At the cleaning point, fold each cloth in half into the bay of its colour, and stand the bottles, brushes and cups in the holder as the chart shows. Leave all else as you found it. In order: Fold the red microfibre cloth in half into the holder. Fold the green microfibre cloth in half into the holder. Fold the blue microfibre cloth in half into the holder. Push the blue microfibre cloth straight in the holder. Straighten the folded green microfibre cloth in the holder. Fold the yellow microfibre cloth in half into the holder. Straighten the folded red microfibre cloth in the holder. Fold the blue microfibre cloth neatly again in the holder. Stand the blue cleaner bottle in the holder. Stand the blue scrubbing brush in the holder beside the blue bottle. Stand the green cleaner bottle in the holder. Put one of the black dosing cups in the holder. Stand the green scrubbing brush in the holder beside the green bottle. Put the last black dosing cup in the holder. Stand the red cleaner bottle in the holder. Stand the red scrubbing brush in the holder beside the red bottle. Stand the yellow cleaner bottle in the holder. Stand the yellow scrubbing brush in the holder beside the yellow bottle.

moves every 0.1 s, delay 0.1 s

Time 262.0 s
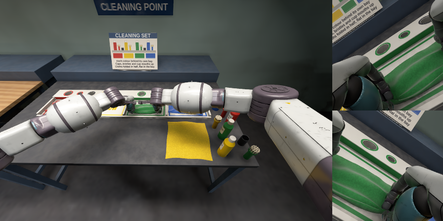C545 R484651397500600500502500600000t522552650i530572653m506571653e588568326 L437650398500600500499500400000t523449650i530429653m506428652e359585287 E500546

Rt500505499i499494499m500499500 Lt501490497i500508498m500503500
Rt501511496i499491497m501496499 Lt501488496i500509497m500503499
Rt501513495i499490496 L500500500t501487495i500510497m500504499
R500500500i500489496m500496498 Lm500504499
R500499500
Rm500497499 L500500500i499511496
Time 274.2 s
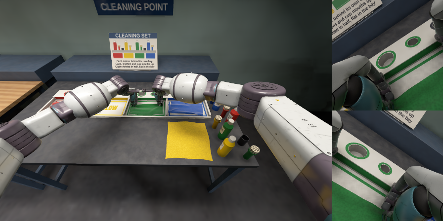C545 R486650417500600493501507600000t522552651i530571654m506569653e579567329 L439649417500600493499493400000t522449652i530430654m506431653e372585301 E500546

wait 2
R500500500 L500500500t501485494
Rt501509497i500492497m500499499 Lt501490496i499509497m500502499
Rt500498500i500498499m500502500 Lt500500499i499502499m500498500
Rt499491502i500503500m500505501 Lt499508501i500497500m500495501
Rt499489503i500503501m500505502 Lt499510502i500496501
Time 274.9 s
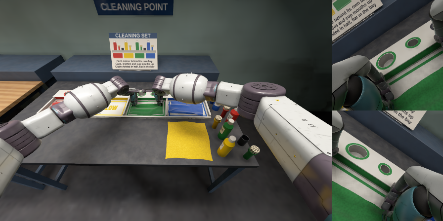C545 R486650417500600494500506600000t522552651i530571654m506569653e579567329 L439649417500600494499494400000t522449651i530430654m506430653e372585300 E500546

Rt499490503i500504502 Lt499510502i500495501m499496501
Rt500494501i500503501m500503501 Lt500506501
Rt500496500i500503500m500503500 Lt500504500i500497500m500497500
L500499500
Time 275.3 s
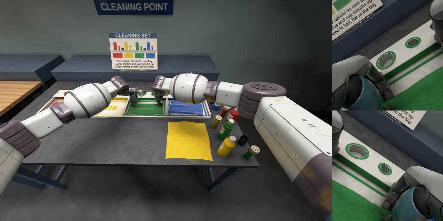C545 R486650417500600494500506600013t521541654i530575655m506574655e579567329 L439650417500600494499494400014t521459653i530425655m506425654e372585300 E500546

R500499501 Li500498500m500498500
hold
Rt500498500i500502500m500503500 Lt500502500i500497500m500498500
L500499500i500498500
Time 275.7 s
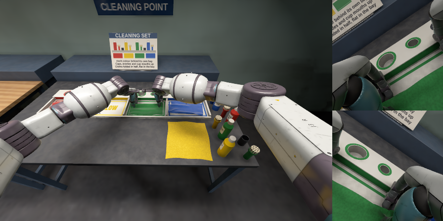C545 R486650417500600494500506600018t521538653i530577655m506577655e579567329 L439649417500600494499494400018t521461653i530423655m506423654e372585300 E500546

Rm500502500
hold
hold
R500494500501500500500e502494501 L500495501501500500500
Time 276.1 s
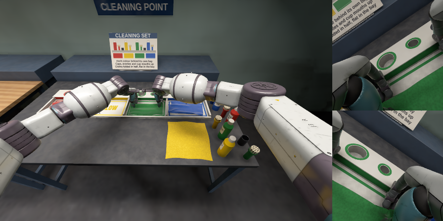C545 R486650417500600494500506600022t521537653i530579655m506579655e579567329 L439649417500600494499494400022t521463653i530421655m506421654e372585300 E500546

R500488500502500500500e504491501 L500489501502500500500
R501480500504501500500e507489501 L500481501504500500500
R501478498505501500500e508490500 L500477499505500500500
R501475498 L500475498
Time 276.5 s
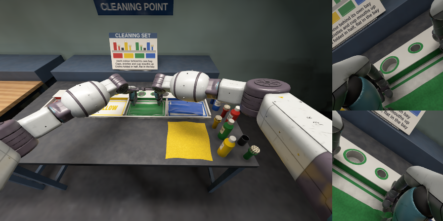C545 R486646417500600497501503600022t521537653i530579655m506579655e581564329 L439645418500600497499497400022t521463653i530421655m506421654e371583300 E500546

R500473497 L499474497
R500474495 L500475495500500500500
R500476493 L500475493
R500474492e507485501 L500474492
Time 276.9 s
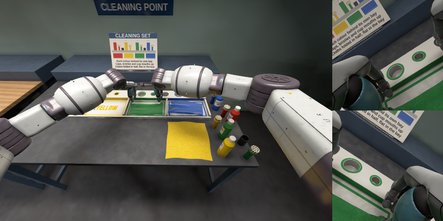C545 R486636416500600500501500600022t521537653i530579655m506579655e584560329 L439635417500600500499500400022t521463653i530421655m506421654e368581299 E500546

R500475492e507484501 L500475492
R500479494 L500480493
R500486495 L500485495
R500492498 L500492498
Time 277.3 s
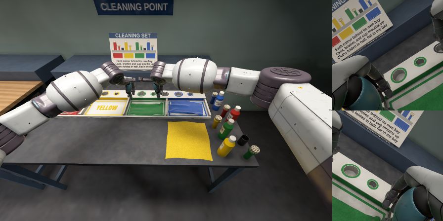C545 R486625413500600500501500600022t521537653i530579655m506579655e587554330 L439624413500600500499500400022t521463653i530421655m506421654e365577298 E500546

hold
hold
hold
hold
R507499493t501499500i500501500m500501500 L507499493t500501500i500499500m500498500e499497500
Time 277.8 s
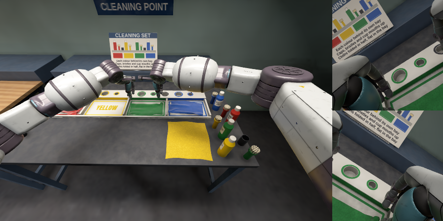C545 R486624412500600500501500600022t521537653i530579655m506579655e587553329 L439623413500600500499500400022t521463653i530421655m506421654e365576298 E500546

R515499485 L515499486t500502500i500498500
R526498476501500500500t500498500i500502500m500502500 L525497476i500498500m500498500
R532498469t500499500m500501500e539497485 L533497470t500502500i500498500m500498500
R536497466t500498500i500502500m500502500e542495482 L536496467500501501500t500502500i500498500
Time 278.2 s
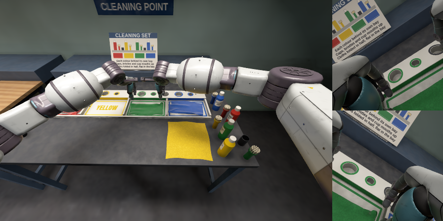C545 R491623407500600500501500600024t521536653i530580655m506580655e594553327 L444623408500600500499500400025t521465653i530419655m506419654e365576297 E500546

R536496466m500501500e540495481 L537497466m500498500
R535497466499501500500t500497500i500502500m500502500e540496479 L535498466t501502500i500498500
R535498466t500499500m500501500e539497478 L536498466499501500500m500498500
R536497466t500498500i500503500m500502500e538496476 L536497467t500502500i500498500
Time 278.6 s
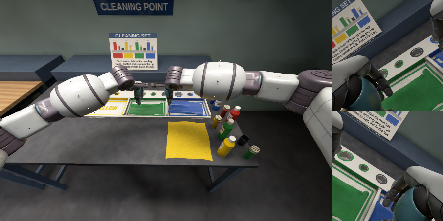C545 R505622394500600501502499600028t521534653i530582655m506582655e611552319 L458621395499600501498501400029t521466653i530417655m506417654e366579298 E500546

R536497466i500501500e538496474 L537497466t500502500m500498500
R536497466t500497500i500502500m500503500e536496473 L536496467t500502500i500498500
R536498465499501499500t500499500m500501500e535496472 L536497466499501500500t500502500m500498500
R535498465t500497500i500502500m500502500e535496470 L536497467t500502500i500498500
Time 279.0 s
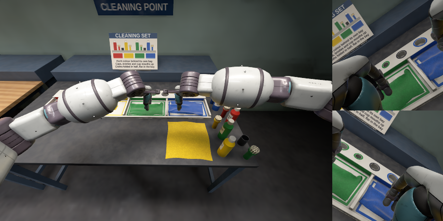C545 R517621382499600501502499600031t521532653i530584655m506584655e626551309 L471620383500600501498501400032t521468653i530416655m506416654e370581301 E500546

R535497466t500499500e534495468 L536497467m500498500
R535500466t500497500i500502500m500502500e533497466 L535500466t500502500i500498500m500498500
R534503467t500499500e532498465 L534502467500501500500
R532509467t500497500i500503500m500502500e529500465 L532508467t500502500i500498500m500498500
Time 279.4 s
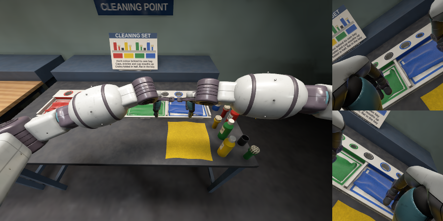C545 R533620366500600501503499600036t521530653i530586655m505586655e640549295 L487619367500600500497500400037t521470653i530413655m506413654e378585305 E500546

R530514467t501499500i499501500e527503464 L531514468t500502500
R528520468500501500500t501497500i499502500m500503500e524505465 L529521467t500503500i500498500m500498500
R526523469t500499500m500501500 L526523469
R522522474t500497500i500503500m500502500 L521521474i500498500m500498500
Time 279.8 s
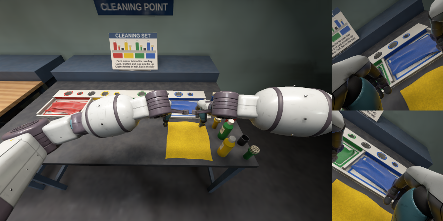C545 R545625352500600501504499600040t521528653i530588655m505588655e651550281 L499624354500600501496501400041t521473653i530411655m506411654e386591307 E500546

R516515482t500498500 L515515482
R508509490 L508509490
hold
hold
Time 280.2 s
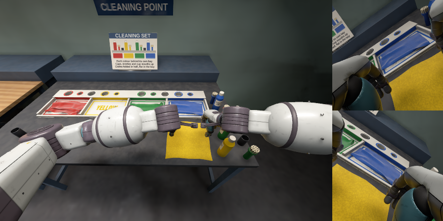C545 R552632344500600501504499600044t521526653i530591655m505590655e656552272 L505630346500600501496501400044t521474653i530410655m506409654e391597307 E500546

L500500500
hold
R500503500 L501502500
R500507499 L501507500
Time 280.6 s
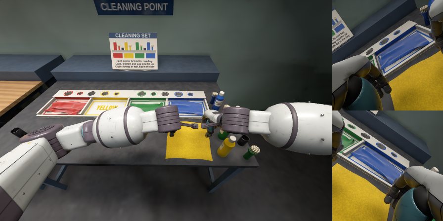C545 R552632344500600501504499600045t521525653i530591655m505590655e656552272 L506631346500600500496500400044t521474653i530410655m506409654e392597307 E500546

R501514498 L501514500e499502498
R501520498 L501520499
R501523498 L501523500500501500500
R501525497499500500500e497508502 L501525499
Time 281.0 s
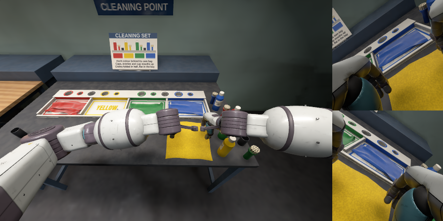C545 R552637343500600501504499600045t521525653i530591655m505590655e656554272 L506636346500600500496500400044t521474653i530409655m506409654e392598306 E500546

R501524496e497507502 L501525499
R501524496500501500500e497509502 L502524499
R501522497e498510501 L501522499
R501517498 L501517500500501500500
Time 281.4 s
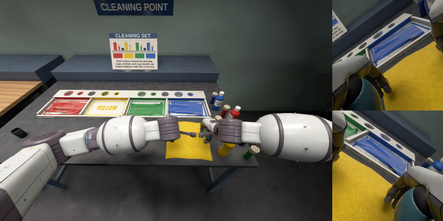C545 R553647342500600499504501600045t521525653i530591655m505590655e655558272 L507646345500600500495500400044t521474653i530409655m506409654e392602303 E500546

R500511498 L501511500
L500505500
R500501500
hold
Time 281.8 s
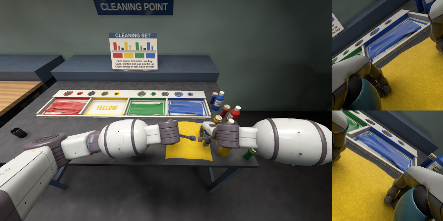C545 R553652341500600500505500600045t521525653i530591655m505590655e654560272 L507651345499600500494500400044t521474653i530409655m506409654e391604302 E500546

hold
R500501500 L500501500
R500503500 L500503500
R500504500 L500504500
R500504500 L500505500
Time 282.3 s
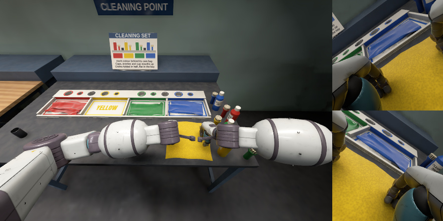C545 R553652341500600500505500600045t521525653i530591655m505590655e654560272 L507651345500600500494500400044t521474653i530409655m506409654e391604302 E500546

R501505500 L500505500
L500506500
Rm501501500 L500506500499500500500t501501500
hold
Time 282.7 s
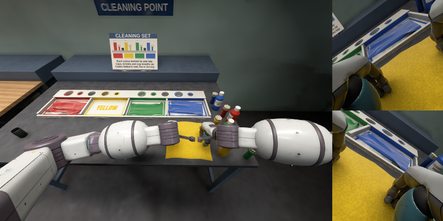C545 R553653342500600500505500600045t521525653i530591655m505590655e654561273 L507652346500600501494501400044t521474653i530410655m506409654e391605302 E500546

Lt501501501m500500501
Ri500499500 Li500499500
Lm500499501
hold
Lt501502500
Rm500501500
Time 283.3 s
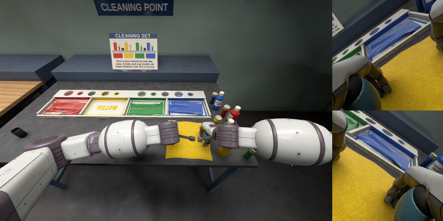C545 R553653342500600500505500600045t521525653i530591655m506591654e654561273 L507652346500600500494500400044t521474653i530410654m506410654e391605302 E500546

hold
Rm499501500
R500504501500500500500 L500505500
R500504501499500500500 Lt502502501
Ri501499500
R501505500 Lm500498501
Li499499501
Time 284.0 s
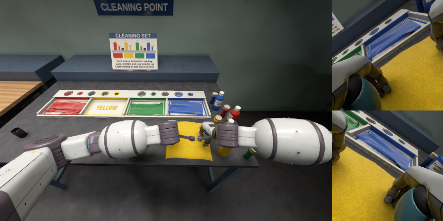C545 R553653342500600499505501600046t521525653i530590655m505591654e654560273 L507652346500600500494500400044t521474653i530410654m506410654e391605302 E500546

hold
hold
L500505499i500498500
Rm501500501
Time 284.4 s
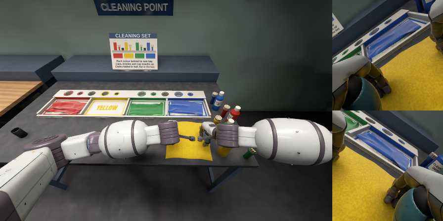C545 R553653342500600499505501600046t522525653i530591655m505591654e654560273 L507652346500600500494500400044t521474654i529410655m506410655e391605302 E500546

L500505500t502503500
Lm501498500
hold
Ri499500499 Lt502503500
Rt499501500i499499500m500499500 Lt501499500i500501500m499500500
Rt500506499i499496499m500498499 L500506500t501493499i500505499m499502500
R500506499t500512498i500493499m500496499 Lt501487498i500508499m500504499
R500506500500500500500t501515498i500491499m500495499 L500507500t501485497i500509498m500505499
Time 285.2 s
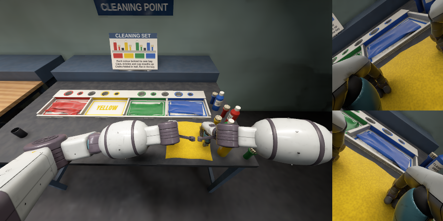C545 R553653342500600499505501600043t522526653i530589654m506590654e654561273 L507652346500600500494500400044t521474653i530411654m506409654e391605302 E500546

R500506499t501513498i500492499 Lt501486498i500506499
Rt501510498i500494499m500494499 L500505500t501488498i500504499m500506499
R500505499t501508498i500495499m500494499 Li500503500
Rt500505499m500494499 Lt500495499i500504500m500506500
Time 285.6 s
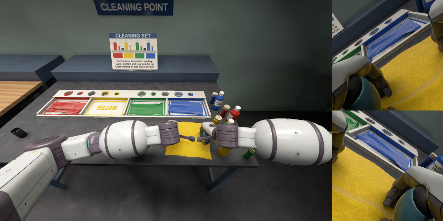C545 R553653342500600500505500600027t522538651i530581653m506588653e654561273 L507652346500600500494500400026t522462651i530419653m506411653e392605301 E500546

Rt500503500i500496500m500494500 L499505498t500495499
R500505497t500503500 Li500505499m500505500
Rt500503500i500495499m500496500 Lt500495499i500506499m500504500
Rt500504500i500493499m500496500
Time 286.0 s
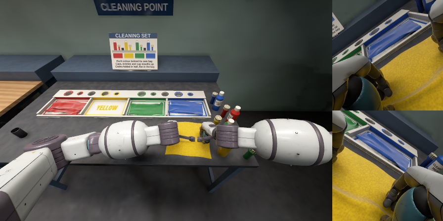C545 R553653342500600500505500600017t523543651i530580654m506582653e654561273 L507652346500600501494501400019t522458651i530419653m506418653e391605301 E500546

Lt500495499i500507499m500503500
Rt500503500i500492499m500497500
Rt500503499i500491498m500497499 Li500506499m500502500
Rt500503499m500497500 Lt500495500i500506499m500502500
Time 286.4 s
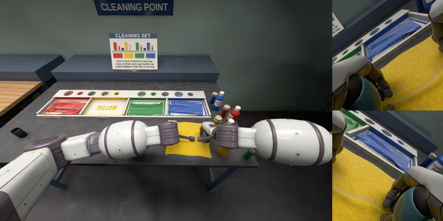C545 R553653342500600501505499600011t523547651i530579654m506578653e654561273 L507652346500600501494501400014t523456650i530422653m506420653e391605301 E500546

Rt500503499i500491498 Lm500502500
Rm500498500 Lt500495499i500504499m500503499
Rt499502500i500492499 Lt500495499i500503500m500503500
Lt500495499
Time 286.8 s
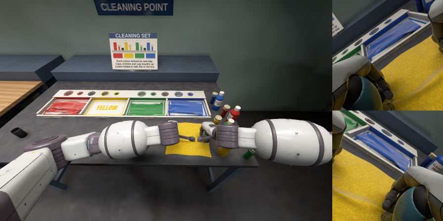C545 R553653342500600501505499600006t523550650i530576654m506575653e654561273 L507652345500600500494500400008t523454651i530427652m506423653e391605301 E500546

Rt499500500m500499500 Lt500495499
Rt500498501i500494499 Li500502500m500502500
Lt500495499i500502500
Rt500499501
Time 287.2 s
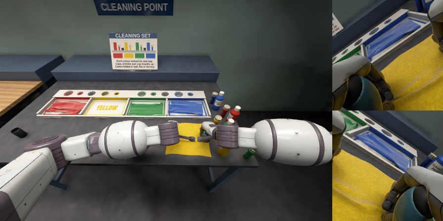C545 R553653342500600501505499600005t522549650i530576654m506574653e654561273 L507652345500600500494500400005t523452651i530430652m506425653e391605301 E500546

Rt500499501 Lt499497499i500501500
Rt499497501i500495499m500500501 Lt499499500i500499500
Rt499496501i500496499 Lt499501501i500498501m500500501
R500505498t499495501i500497499 L499504500t499502501i500497501
R500502498 L499501500t499505501i500495501m500498501
R500499498498500499500t500497501i500498500m500501501 L500498500t499509501i500493501m500496501
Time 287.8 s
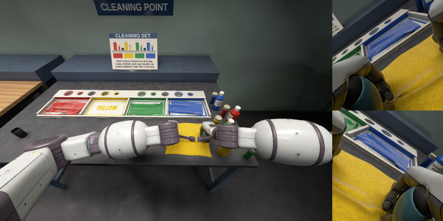C545 R553653342500600501505499600009t522545652i530576655m506574654e654561273 L507652345500600500494500400005t523453652i530429653m506425653e391605301 E500546

R500496498t500496501i500499500m500503501 L500495500t499510501i500492501m500495501
R499494500t500494501i500504500m500505500 L500493500500499500500i500495501
Rt500492501i500508500m500507500 L500496501t500506501i500495501m500496501
R500499501t500497500i500504500m500503500 L500499502m500497500
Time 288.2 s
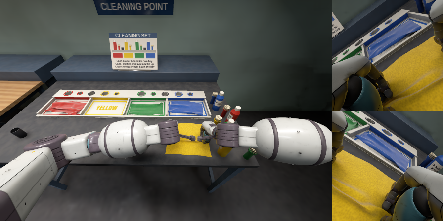C545 R553651341501600499505501600015t521541653i530575654m506576655e654560273 L507650345500600500495500400021t522462653i530421654m506421654e392605301 E500546

R500500502t500495500i500504500m500504500 L500500503t500505500i500496500m500496500
Rt500498500m500502500 Lt500502500
Rt500494500i500505500m500505500 L500500501t500504500i500496500m500496500
Rt500493500i500507500m500507500 Lm500497500
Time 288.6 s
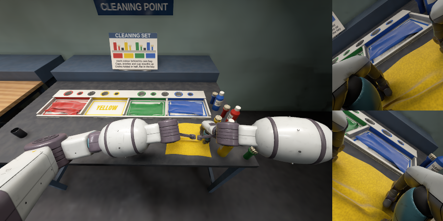C545 R553651342501600499505501600026t521535653i530581654m506582654e654560273 L507650346500600500495500400030t521467653i530417655m506417654e392605302 E500546

hold
hold
hold
hold
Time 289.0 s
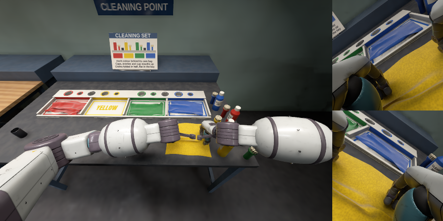C545 R553651342501600499505501600040t521528653i530588654m506588654e654560273 L507650346500600500495500400035t521470653i530414655m506414654e392605302 E500546

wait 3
R500502501 L500502499
R500503502501500501500 L501504499500501500500
R500503502
hold
hold
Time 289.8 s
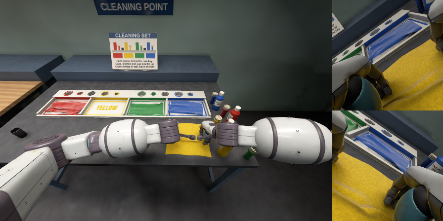C545 R553652342500600500505500600040t521528653i530588654m506588654e654560273 L507651346500600500494500400035t521470653i530414655m506414654e392605301 E500546

hold
R500501500 L500502500
R500503500 L500503500
R500505500 L500505500
R500505500 L500505500
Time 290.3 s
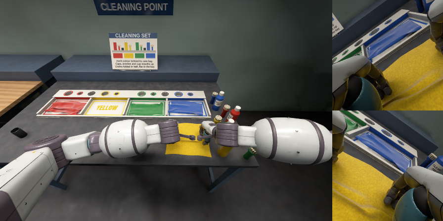C545 R553652343500600500505500600040t521528653i530588654m506588654e654561273 L507651346500600500494500400035t521470653i530414655m506414654e392605301 E500546

R500505500 L500505499
L500506499
hold
R500505500 Lt500501500
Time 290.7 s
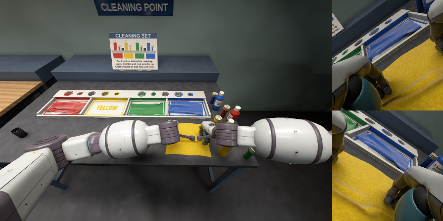C545 R553653343500600500505501600040t521528653i530588654m506589654e654561273 L507652346500600500494500400035t521470653i530414655m506414654e392606301 E500546

L500505500
Rt501499501
Lt500501500
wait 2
R501505500500500500500 Lt500502501
R501504500t502498500
R500504500500500500500m500499500 L500504500
hold
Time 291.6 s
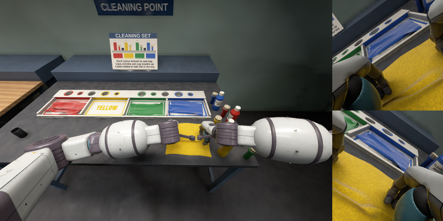C545 R553653343500600499505501600040t521529653i530588654m506589654e654561273 L507652346500600500494500400036t521470653i530414655m506414654e392606301 E500546

Rt502498501m500499501 Li501499499
R500505500
Rt502498501
hold
Rt502498500 Li499501501
hold
R500505499 Lm499500501
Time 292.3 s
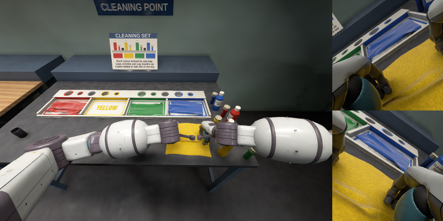C545 R553653343500600499505501600040t521528654i530588654m506588655e654561273 L507652346500600499494499400036t521470653i530413654m506414654e392606301 E500546

Rm500501500 Lt501503501
hold
L500505500499500500500t501503500m500499500
hold
hold
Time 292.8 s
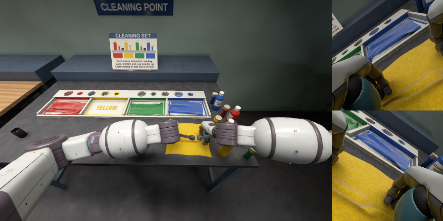C545 R553653343500600499505501600040t521528653i530588654m506588654e654561273 L507652346500600499494499400035t521470654i530414655m505414655e392606301 E500546

Li500499500
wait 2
Ri500500501 Lm501498501
R500505499499501500500
Rt501499500 L500505499t500501500m500499500
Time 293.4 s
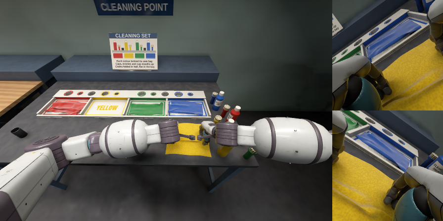C545 R553653343500600499505501600040t521528653i530588655m506588654e654561273 L507652346500600499494499400036t521471653i530414655m506414654e392606301 E500546

R500506499t500506499i500497499m500498499 L500506499t501495499i500503499m500502499
Rt500512498i500493498m500496499 Lt501489498i500507498m500503499
R501507500t500515497i500491498m500495499 L500507499t501486497i500509498m500505499
R501506500 L500506500
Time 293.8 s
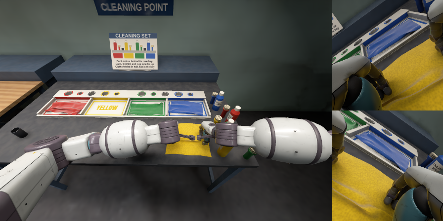C545 R553653343500600499506501600035t522532653i530587654m506586654e654561274 L508652346500600499494499400032t521468652i530417653m506415654e392606301 E500546

Rt500509498i500491498m500497499
Ri500492499m500497500 L499504500t501494499i500503500m500504500
Rt500503500i500492499m500497500 L499504499i500503500
Rt500502500 Lt500497500m500503500
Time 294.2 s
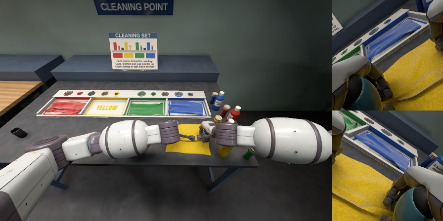C545 R553653343500600500506500600019t522543650i530584654m506582653e653561273 L507652346500600500494500400015t522456650i530423653m506418653e392606301 E500546

Rt500503500i500491499m500497500 Lt500497500i500504500m500504500
R500505497i499490498 L500505498
Rt500503500m500497500 Lt500497500i500505499m500504500
Rt500503500i500490498m500497500 Lt500497500i500505499m500504500
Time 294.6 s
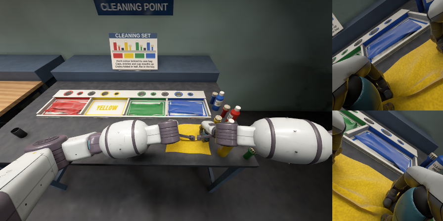C545 R553653343500600500506500600014t523546650i530582654m506579653e654561273 L507652347500600500494500400010t523453650i530424653m506421653e392606301 E500546

Li500506499
Rt500503499i500491498m500497499 Lt500498500m500504500
Rt500503499i500491498 Lt500498500i500504499
Rm500497499 Lt499500500
